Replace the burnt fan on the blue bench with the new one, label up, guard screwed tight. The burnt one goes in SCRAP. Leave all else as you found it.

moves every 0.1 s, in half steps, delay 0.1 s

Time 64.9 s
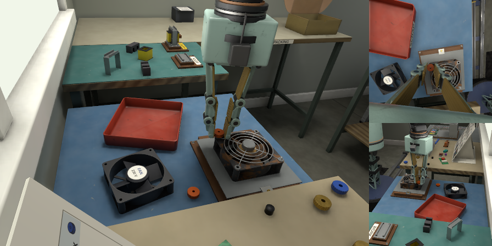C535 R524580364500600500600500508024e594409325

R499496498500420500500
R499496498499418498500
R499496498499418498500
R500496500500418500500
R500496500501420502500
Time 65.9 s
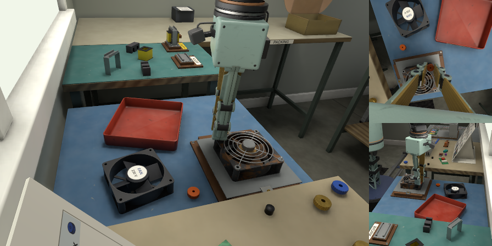C535 R524580364500600500488500599024e594409325

R499494498500420500500
R499494498500418500500
R500494500500418500500
R499494498500418500500
R500494500500418500500
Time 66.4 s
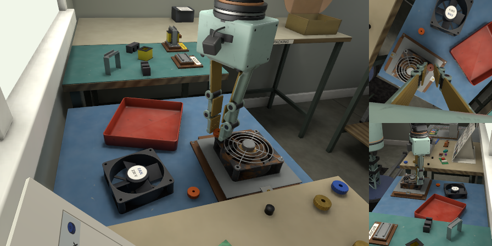C535 R524580364500600501422500563024e594409324

R499492498500420500500
R500492500500420500500
R499492498500420500500
R500492500500418500500
R499492498500418500500
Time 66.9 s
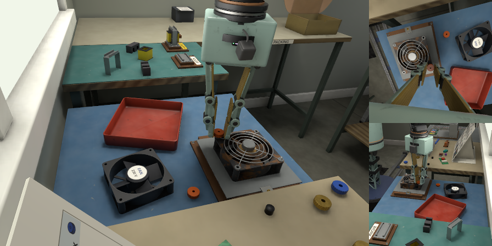C535 R524580364500600501400500499024e594409324

R500492500499418498500
R499492498499418498500
R499492498500420500500
R499492498501434502500
R500492500501466502500
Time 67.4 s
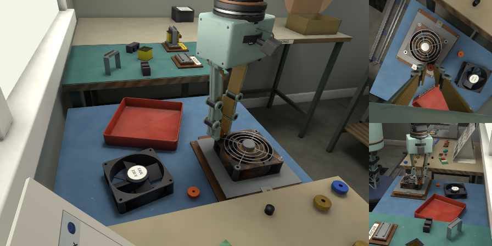C535 R524580364500600501428500431024e594409324

hold
hold
R499496498500502500510
R499500498500510500508
R499500498500538500500
R502502499500566500500
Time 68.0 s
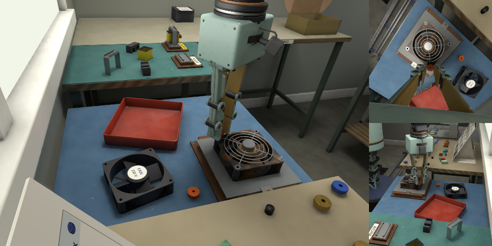C535 R524580364500600501432500427030e594409324

R503502500500578500500
R503502500498580501500
R500502500498582501500
R500500500500582500500
R500500500500580500500
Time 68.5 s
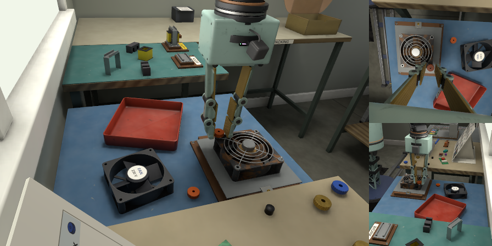C535 R524580364500600500401500488033e594409324

R500500500500580500500
R500500500500582500500
R500500500500582500500
R500500500500580500500
R500500500500580500500
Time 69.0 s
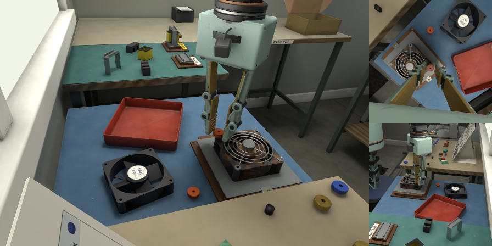C535 R524580364500600500420500560032e594409324

R500500500500582500500
R500500500500582500500
R500500500500580500500
R500500500500580500500
R500500500500582500500
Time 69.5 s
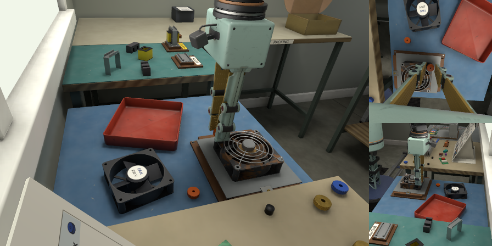C535 R524580364500600500484500599032e594409324

R500500500500580500500
R500500500500580500500
R500500500500580500500
R500500500500582500500
R500500500501582502500
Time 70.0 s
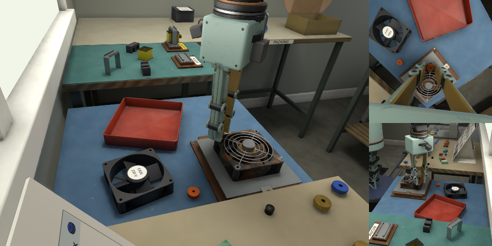C535 R524580364500600500557500582032e594409324

R500500500501582502500
R500500500500580500500
R500500500498580501500
R500500500498580501500
R500500500500582500500
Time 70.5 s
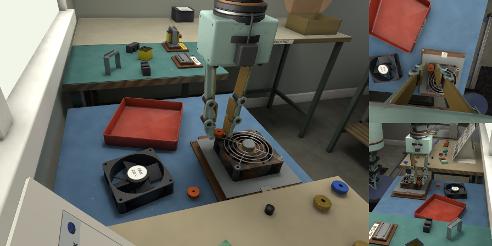C535 R524580364500600500598500519033e594409324

R500500500500582500500
R500500500500580500500
R500500500500580500500
R499500498500580500500
R500500500500580500500
